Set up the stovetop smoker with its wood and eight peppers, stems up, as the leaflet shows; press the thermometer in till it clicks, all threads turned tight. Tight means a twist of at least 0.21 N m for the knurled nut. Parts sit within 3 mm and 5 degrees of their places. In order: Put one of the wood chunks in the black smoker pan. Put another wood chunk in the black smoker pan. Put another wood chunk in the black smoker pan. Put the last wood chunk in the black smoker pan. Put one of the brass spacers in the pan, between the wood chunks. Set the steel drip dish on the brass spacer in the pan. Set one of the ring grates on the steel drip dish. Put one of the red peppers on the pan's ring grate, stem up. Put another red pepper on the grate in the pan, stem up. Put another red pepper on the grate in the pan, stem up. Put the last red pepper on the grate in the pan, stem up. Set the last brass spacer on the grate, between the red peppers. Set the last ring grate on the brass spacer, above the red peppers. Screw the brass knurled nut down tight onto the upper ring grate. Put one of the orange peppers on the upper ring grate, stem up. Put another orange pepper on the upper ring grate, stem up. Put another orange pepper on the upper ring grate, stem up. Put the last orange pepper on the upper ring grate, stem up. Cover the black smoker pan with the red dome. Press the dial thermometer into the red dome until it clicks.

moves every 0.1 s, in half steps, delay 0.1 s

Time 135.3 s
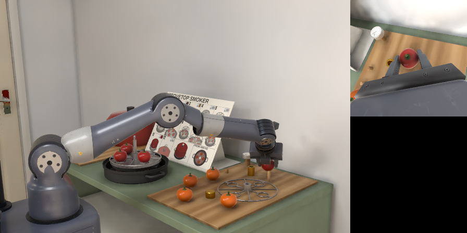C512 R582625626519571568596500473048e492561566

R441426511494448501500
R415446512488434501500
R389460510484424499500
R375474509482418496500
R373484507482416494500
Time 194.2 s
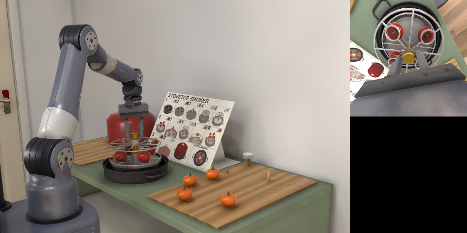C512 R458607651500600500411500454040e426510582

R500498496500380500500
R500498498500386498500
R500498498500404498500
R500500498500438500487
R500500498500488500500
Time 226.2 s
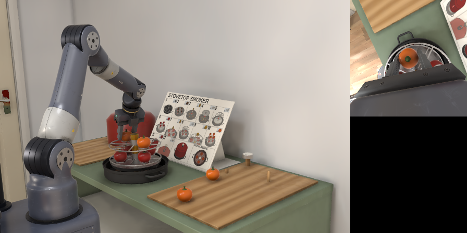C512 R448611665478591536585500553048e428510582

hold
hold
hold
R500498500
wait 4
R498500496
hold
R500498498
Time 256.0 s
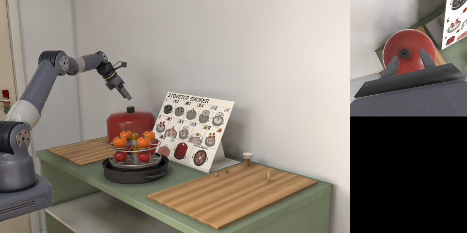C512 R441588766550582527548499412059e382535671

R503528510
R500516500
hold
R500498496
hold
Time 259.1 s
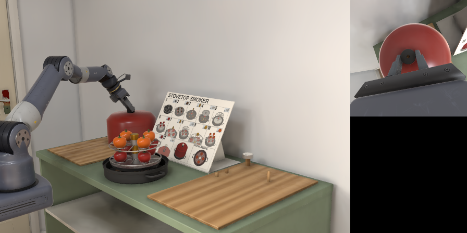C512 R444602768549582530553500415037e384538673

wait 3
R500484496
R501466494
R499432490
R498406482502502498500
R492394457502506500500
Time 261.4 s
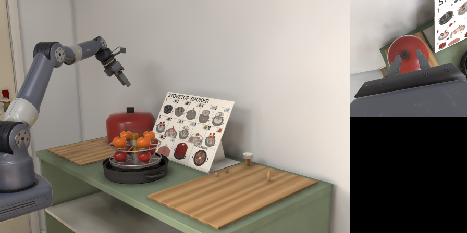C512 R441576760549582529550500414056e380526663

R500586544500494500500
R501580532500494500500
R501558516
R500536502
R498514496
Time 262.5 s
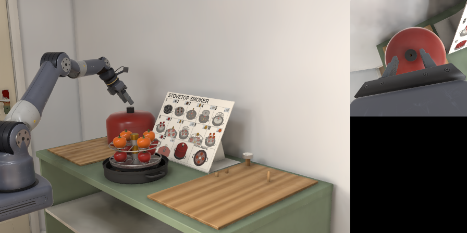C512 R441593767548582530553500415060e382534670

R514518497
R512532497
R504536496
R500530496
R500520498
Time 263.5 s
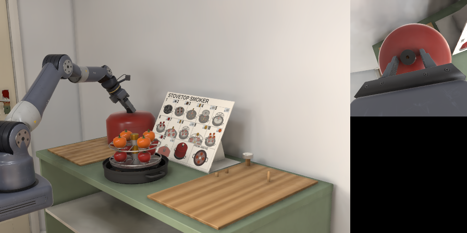C512 R444602767549582531553500415054e384537672

hold
hold
hold
hold
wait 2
R500484496
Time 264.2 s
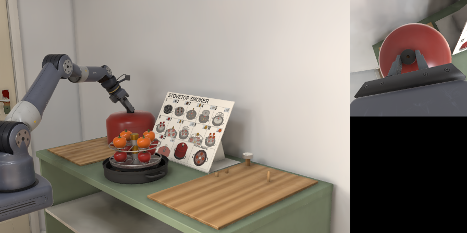C512 R443602767549582531553500415038e384537672

R500466496
R501434492
R498408482502502498500
R492390457502506498500
R490390435502508498500
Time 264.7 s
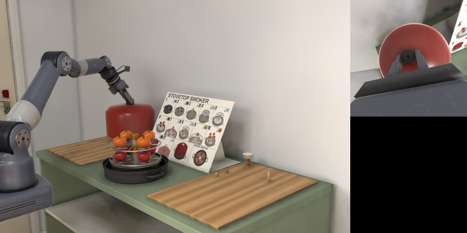C512 R443586762549582529551500414037e382530667

R488404415502510498500
R487422400502512500500
R486436390502514500500
R486442384500514500500
R489452380500514500500
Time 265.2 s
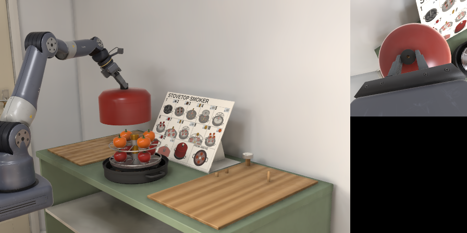C512 R439565733552582523540500408037e375512645

R493456377500516500500
R499462375500516500500
R505468378500516500500
R513472377500516498500
R520474373500516498500
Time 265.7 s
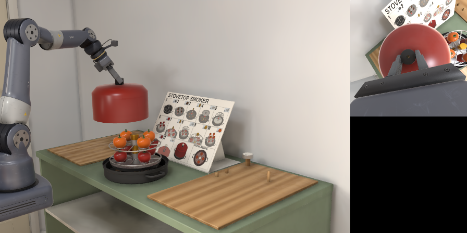C512 R441558700556582515526500404037e366502621

R527482378500516500500
R533488380500516500500
R539490383500516498500
R543494381500516498500
R543500385500516500500
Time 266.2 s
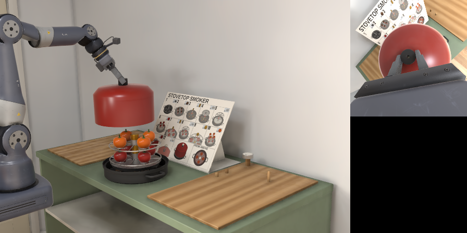C512 R451556668557582508512501401037e358499606

R540506393498516500500
R536518411498512500500
R528534430500508500500
R516550459500506500500
R505558486
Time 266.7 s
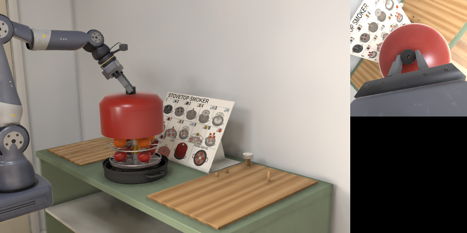C512 R458566650558582502503501400037e355499603

R500566500
R500568500
R498564500
R498564500
R498550500
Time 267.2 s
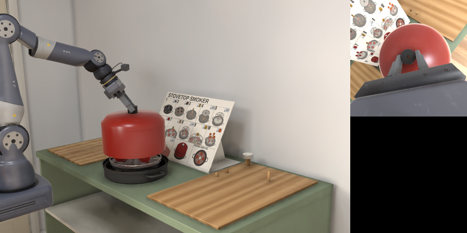C512 R458583650558582502503501400037e361500607

R498534500
R498514500
hold
hold
R498494498500500498500
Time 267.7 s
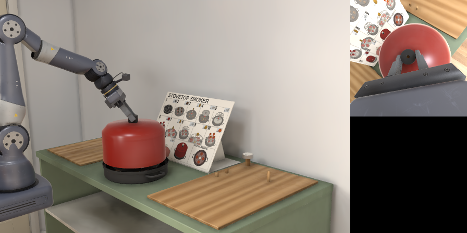C512 R458589651557582502503500400037e363500608

hold
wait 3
R498496500
hold
hold
R500494500
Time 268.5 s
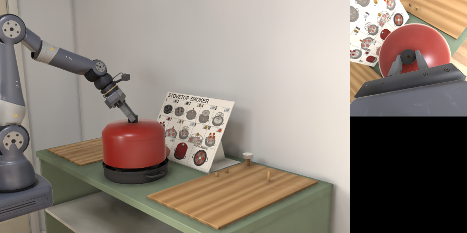C512 R458589651557582502503500400037e363500608

hold
hold
R500502498
R502510498
R502516500
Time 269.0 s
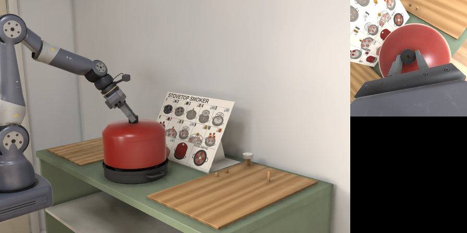C512 R459591651558582502503500400037e364500609

R500514500
R498512500
R498510498
hold
R498502498500500500515
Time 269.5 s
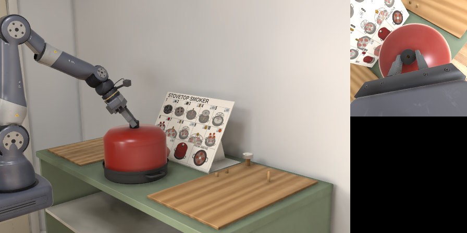C512 R459595651558582502503500400037e366500610

hold
hold
hold
hold
hold
R500486498
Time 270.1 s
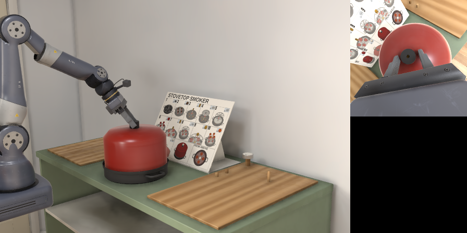C512 R459595651558582502503500400052e366500610

R500470498
R498448498
R498436500
R500444500
R500464498
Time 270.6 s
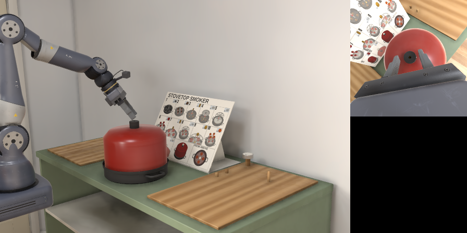C512 R459583651558582502504500400052e361500607

R500480498
hold
hold
hold
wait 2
B500496500
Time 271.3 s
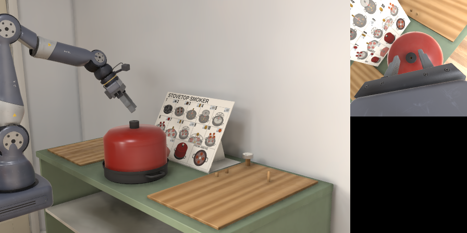C512 R459580651558582502504500400052e360500606

B500489500
B500481500
B500474501
B500467501
B500460500
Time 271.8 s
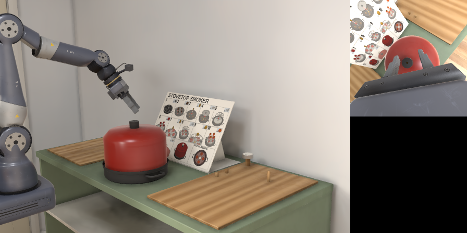C512 R466580643558582502504500400052e367500598

B500454500
B501448501
B501443501
B500437501
B500435501
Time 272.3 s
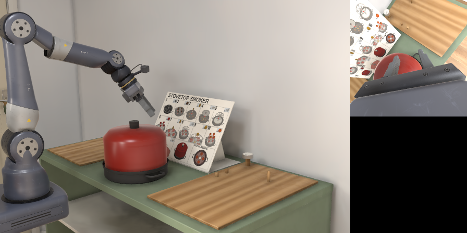C512 R485580621558582502504500400052e386500576

B501431501
B501429501
B500429501
B500428501
B500429501
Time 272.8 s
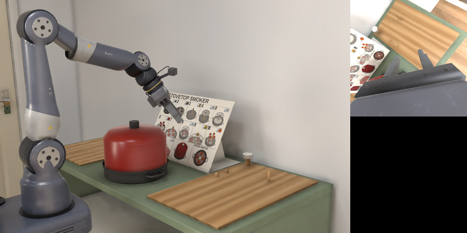C512 R507580595558582503504500400052e412500547

B501430501
B501433501
B500434501
B500440501
B500445501
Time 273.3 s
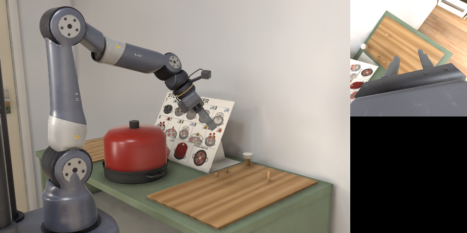C512 R534580565558582503505500400052e435500520

B500449501
B500456500
B501463500
B501468501
B500475501
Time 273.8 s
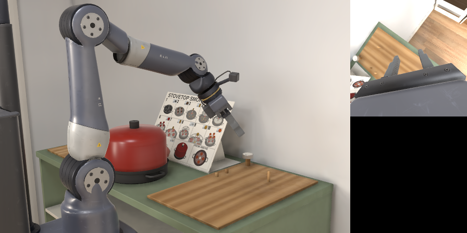C512 R548580550558582503505500400052e451500503

B500483500
B500492500
hold
hold
hold
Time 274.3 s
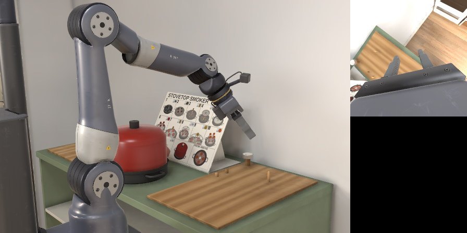C512 R552580546558582503505500400052e454500500

hold
R500486498
R500470500
R499460506500498500500
R502462518500496500500
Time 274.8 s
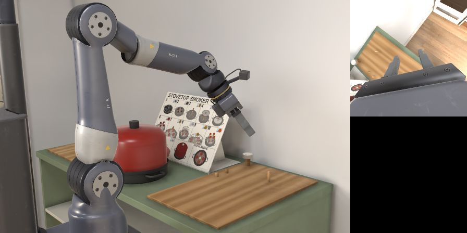C512 R552575546558582503505500400052e452499499

R510480549500492498500
R515504580500486498506
R517526600500484498500
R516538608500482496500
R518546612500480496500
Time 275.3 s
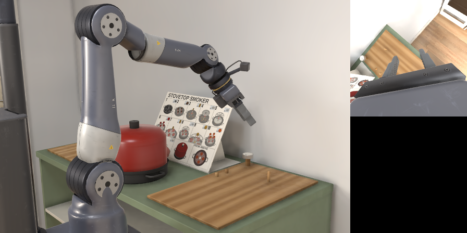C512 R555576565558581509516500401058e462501508

R518546610502480496500
R518548610502480496500
R516548610502480496504
R516546608502480496500
R518544608502480496500
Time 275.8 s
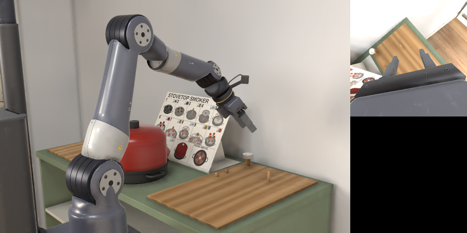C512 R560589595558579520533499406062e476509527

R518546610502480496500
R518548610504480496500
R518546608504480496500
R518546608502480496504
R516544608502480496500
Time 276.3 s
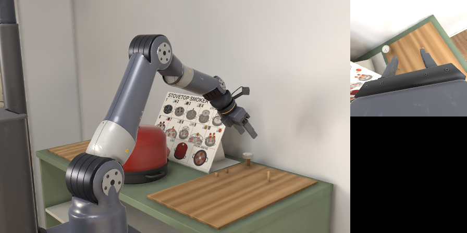C512 R565603628555577533551499414067e487524547

R516544608504480496500
R517544604504482496500
R517548598504482496500
R514552584502484498500
R511552561502488498500
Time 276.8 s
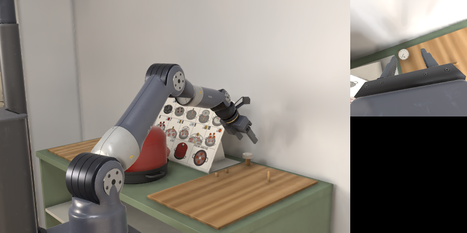C512 R569617656550575542565500424066e495547564

R505540531
R503530508
R502514498
hold
hold
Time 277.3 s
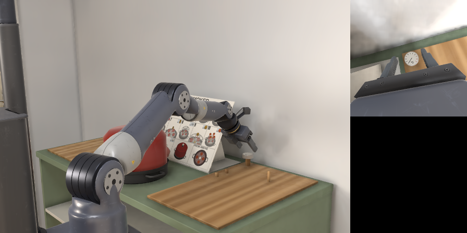C512 R570624660550574544567500425066e496555567

R500496496
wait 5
R500498496
hold
hold
hold
R499516494
R499532492
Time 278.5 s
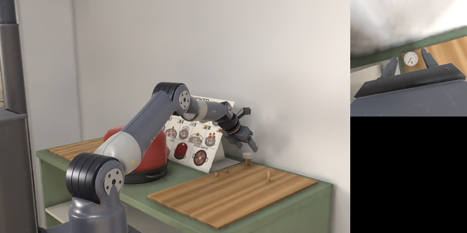C512 R570624660550574544567500425066e496555567

R501536494
R500528496
R500516498
hold
hold
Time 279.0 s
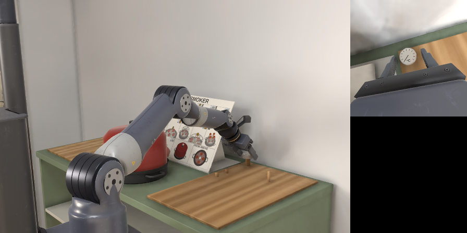C512 R570632659550574544567500425066e497557567

R498496496500500500464
hold
hold
hold
hold
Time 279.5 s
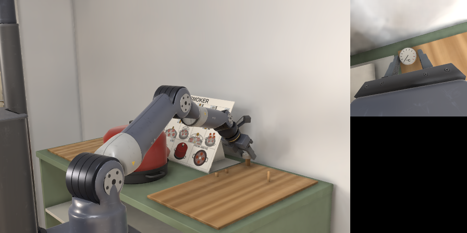C512 R570632659550574544567500425043e497557567

hold
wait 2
R500484498
R500470498
R500454498
R500444498
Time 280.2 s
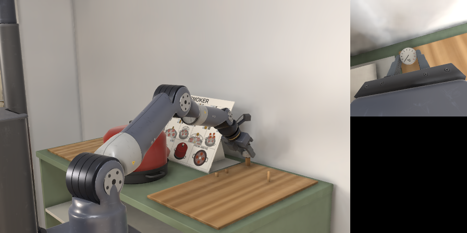C512 R570627659550575544567500425042e496555566

R498418498
R498396496
R498382496
R496374496
R484378495
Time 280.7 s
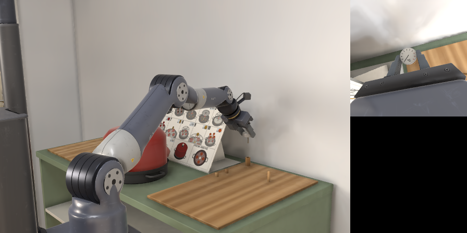C512 R570599659550575544567500425042e494546563

R466382495
R438398492
R415418488
R397438487
R385456488500502500500
